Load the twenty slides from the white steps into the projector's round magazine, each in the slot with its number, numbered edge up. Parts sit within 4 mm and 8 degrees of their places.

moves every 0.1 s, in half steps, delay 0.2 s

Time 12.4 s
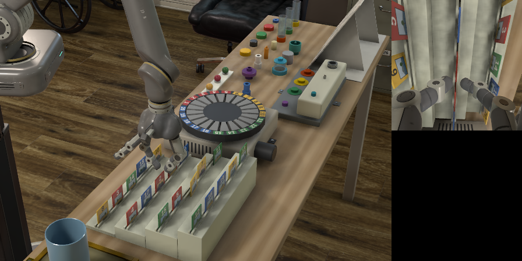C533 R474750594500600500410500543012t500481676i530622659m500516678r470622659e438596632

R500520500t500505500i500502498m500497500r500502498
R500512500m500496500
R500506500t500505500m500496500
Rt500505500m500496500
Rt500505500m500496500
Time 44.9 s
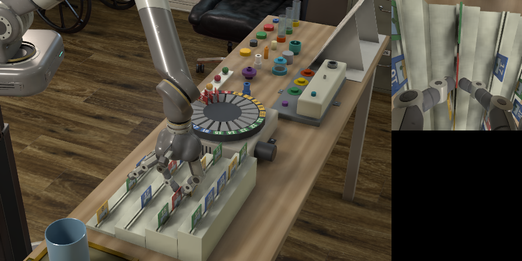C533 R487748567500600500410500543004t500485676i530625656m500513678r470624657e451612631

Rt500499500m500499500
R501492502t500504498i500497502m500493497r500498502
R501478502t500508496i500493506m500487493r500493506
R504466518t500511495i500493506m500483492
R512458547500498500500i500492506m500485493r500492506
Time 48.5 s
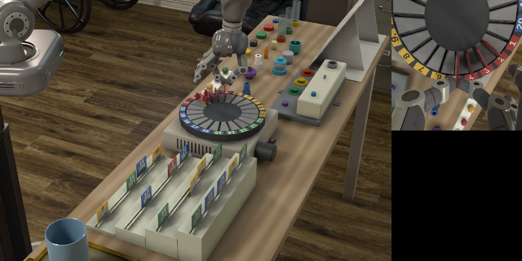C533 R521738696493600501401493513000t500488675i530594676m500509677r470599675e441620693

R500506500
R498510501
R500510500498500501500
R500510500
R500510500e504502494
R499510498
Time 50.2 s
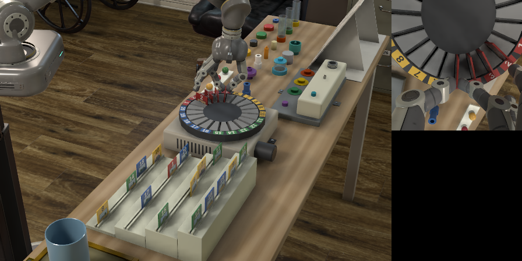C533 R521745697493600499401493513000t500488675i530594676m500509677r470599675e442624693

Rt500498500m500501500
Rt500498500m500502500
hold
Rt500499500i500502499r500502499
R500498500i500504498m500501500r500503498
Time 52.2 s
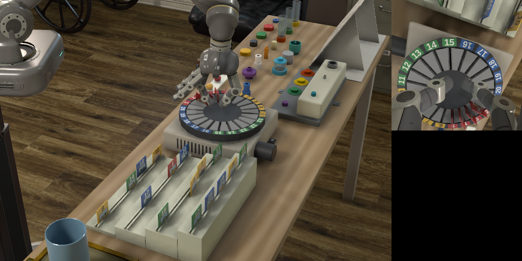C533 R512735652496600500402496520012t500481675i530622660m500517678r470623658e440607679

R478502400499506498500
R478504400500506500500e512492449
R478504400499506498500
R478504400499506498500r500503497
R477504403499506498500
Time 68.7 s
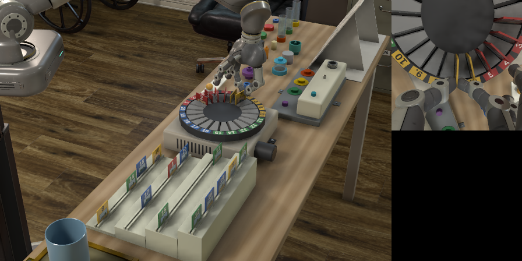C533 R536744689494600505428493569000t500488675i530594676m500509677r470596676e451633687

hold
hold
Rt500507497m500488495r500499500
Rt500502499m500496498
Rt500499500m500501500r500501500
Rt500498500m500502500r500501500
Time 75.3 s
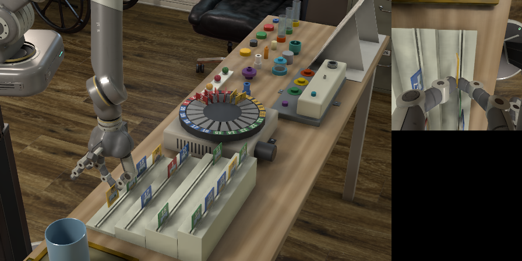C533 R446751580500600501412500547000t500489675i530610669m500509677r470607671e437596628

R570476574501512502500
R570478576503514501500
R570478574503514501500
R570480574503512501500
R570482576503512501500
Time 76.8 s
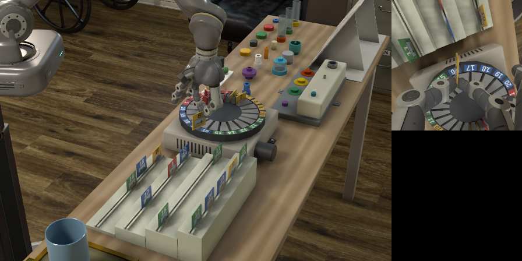C533 R505734643497600504435495576000t500489675i530599675m500509677r470603674e438604677

R570492576502512499500
R572496575502514499500
R573500577502514499500
R570504574502512499500
R565508568502510499500
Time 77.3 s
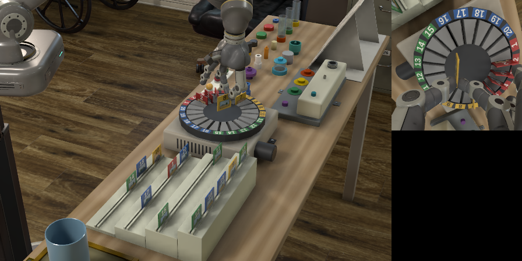C533 R525732665496600506445493584000t500489675i530599675m500509677r470603674e444615682

R553516555502506499500
R537524540502504499500
R520524520
R504520505
R499512498
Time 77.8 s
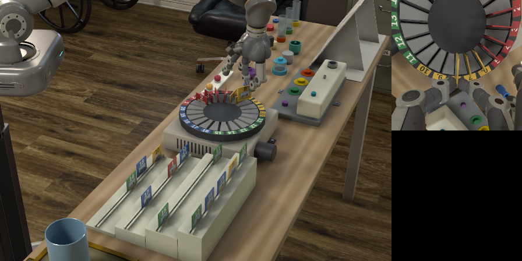C533 R540735681496600506452492588000t500489675i530599675m500509677r470603674e452630683

hold
hold
hold
hold
R500502500497500499500
R500504500
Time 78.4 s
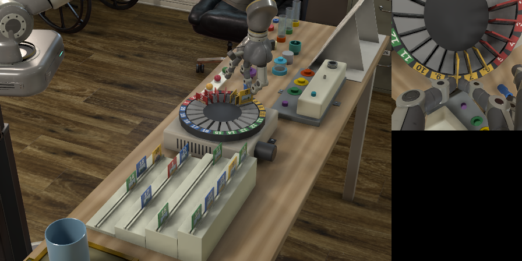C533 R541738683496600507453492588000t500489675i530599675m500509677r470603674e452632683

R500506500
R502508499
R500510500
R500510500
R498510501
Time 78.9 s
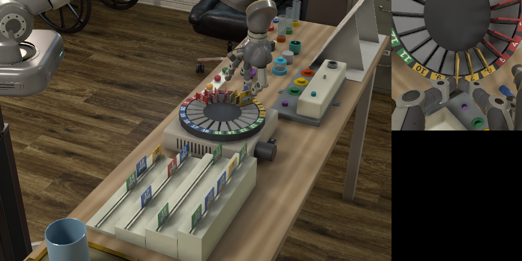C533 R541740683497600506453493588000t500489675i530599675m500509677r470603674e452633684

R499512498
R499512498
R500510500
R500510500
R500510500
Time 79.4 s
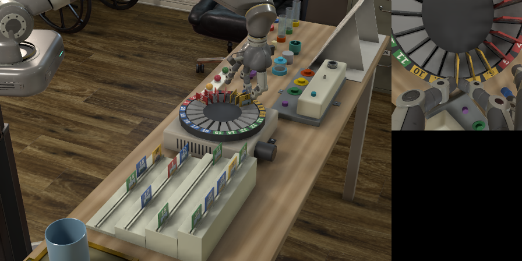C533 R541743682497600506453493588000t500489675i530599675m500509677r470603674e453635684

hold
hold
hold
hold
Rt500507497m500488495r500504498
Rt500502499m500496498r500502499
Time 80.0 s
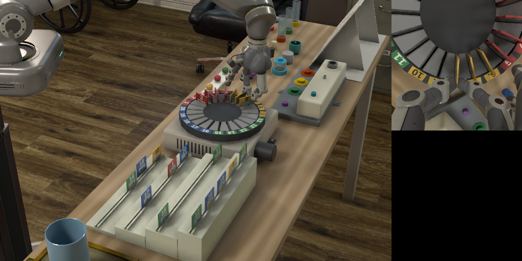C533 R541745683497600506453493588000t500489675i530599675m500509677r470603674e453636684

Rt500499500m500501500r500499500
Rt500498500m500502500r500498501
Rt500497500m500502500
Rr500497502
Ri500503498m500501500r500501500
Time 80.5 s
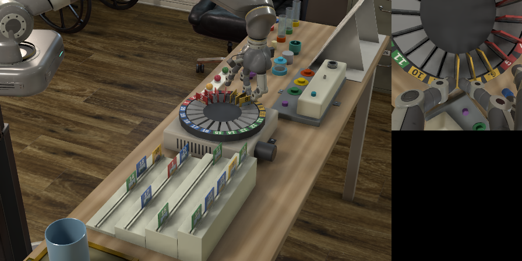C533 R541745683497600506453493588002t500487675i530599675m500512678r470602674e453636684

Rt500499500i500512492m500502500r500511493
Rt500499500i500518488r500515490
R500496500t500499500i500516489r500511492
R499490498i500513490r500512490
R499480498t500499500i500509493
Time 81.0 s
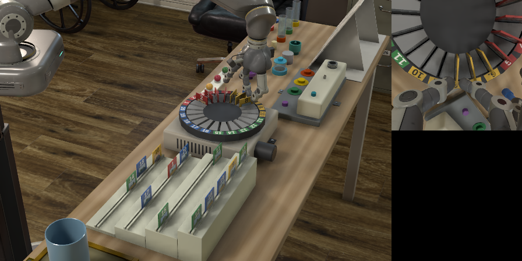C533 R541745683497600506453493588006t500485675i530612667m500514678r470612668e453636684

R499474494t500497500m500502500r500510492
R494472472497496499500i500504497
R489470446497492499500m500502500r500509492
R484472424500486500500r500504496
R481478408500480500500e499460463
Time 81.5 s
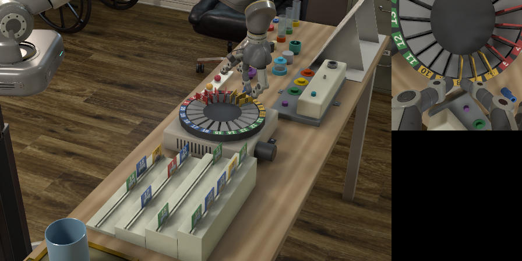C533 R541739678497600505451495587010t500482675i530625657m500516678r470621660e452632684

R481484401499480498500r500503497
R481486401497480499500r500503497
R481488401497480499500
R481490401497480499500
R480490400497480499500
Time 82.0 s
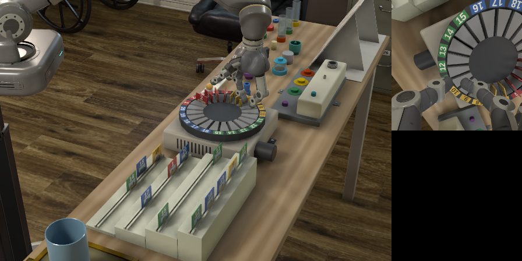C533 R535733652498600504435496576012t500481675i530625657m500516678r470621660e451622675

R479492398497478499500r500503497
R480494400499478498500
R481498401499480498500
R481500401497480499500r500503497
R479500402497480499500
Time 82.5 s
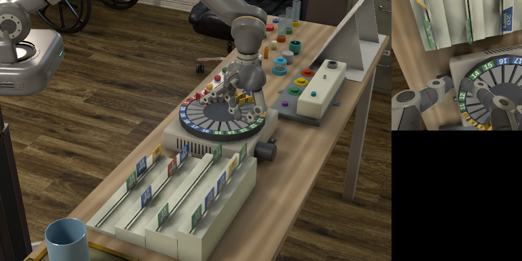C533 R531731627499600502422498563012t500481675i530625657m500516678r470619662e452617664

R480502404497480499500r500503497
R482506410497482499500r500507494
R487510425499486498500
R488512444499492498500r500508493e503504462
R492514466r500503497
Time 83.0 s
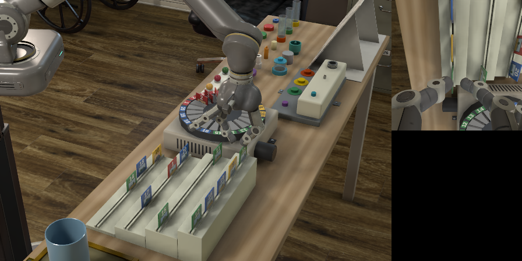C533 R525732598500600500411499545012t500481675i530625657m500516678r470620661e454617651

R495514485
R500508496
hold
hold
R498500501500498500500
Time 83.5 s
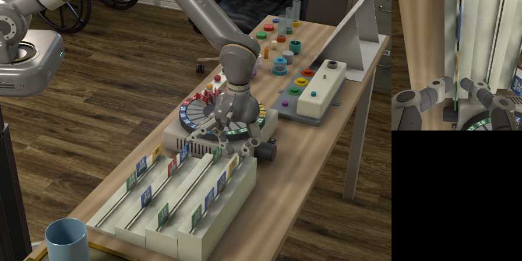C533 R524735591500600500410500543012t500481675i530625657m500516678r470624657e455618645

hold
hold
R500508500500502500500
R499518498
R499522498
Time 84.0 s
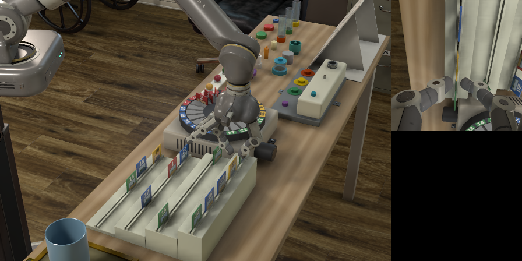C533 R523735591500600500410500543012t500481675i530625657m500516678r470625657e455618645

R500520500t500503500m500496500
R500514500t500504500
R500506500m500495500
R500502500t500504500m500495500
Rt500504500m500495500
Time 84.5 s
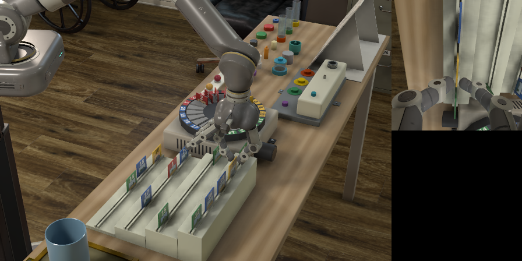C533 R523740591500600500410500543006t500484675i530625657m500513678r470625657e457621644

Rt500504500m500495500
Rt500501500m500497499
R500498500t500504498i500497502m500491496r500495504
R500486500t500509496i500493506m500484492r500493506
R501466502t500510495i500493506m500483491r500493506
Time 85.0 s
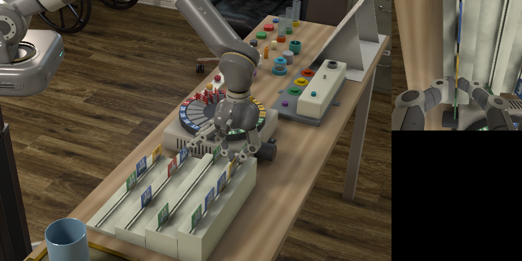C533 R523740591500600500410500543000t500486676i530625657m500510679r470625657e457621644

R502438510500506500500t500511495i500492506m500483492r500492506
R506420524501514502500i500492506r500492506
R514426551501522502500t500510496i500492506r500492506
R519444577501528502500i500492505r500492505
R522466595503530503500i500492505r500492505
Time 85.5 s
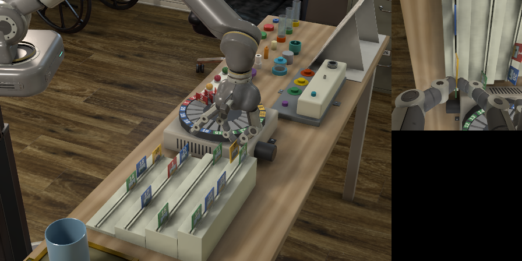C533 R524726595500600500413500550000t500488675i530613666m500508678r470613666e453615647

R526482600503532503500i500493504r500492505
R526496600502532504500i500493504r500492505
R525504602503530501500
R526510604503530501500i500495503
R524514601503532501500
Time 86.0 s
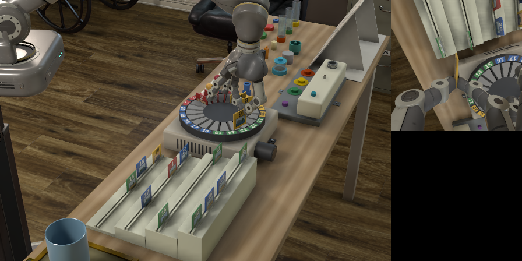C533 R531719622499600502432497573000t500488675i530602673m500508678r470601674e450613660

R526520598503532501500
R524524599503532503500
R524528599503532503500
R525532596503530501500
R523534593503530501500
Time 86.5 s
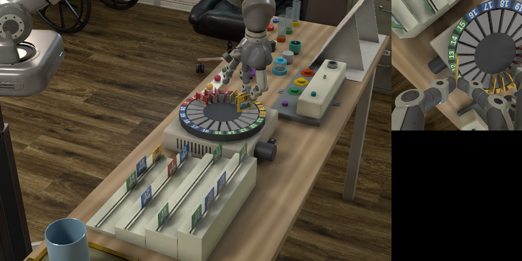C533 R538724650498600505458495591000t500488675i530599675m500508678r470599675e451619672

R522536584503528501500
R516536567502520499500
R512534547502510499500
R506528524502504499500
R502520505
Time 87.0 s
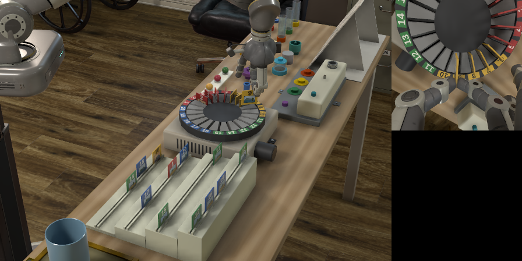C533 R544734673498600507481493598000t500488675i530599675m500508678r470599675e453630680

R500510500
hold
hold
R499500498
hold
R500502500
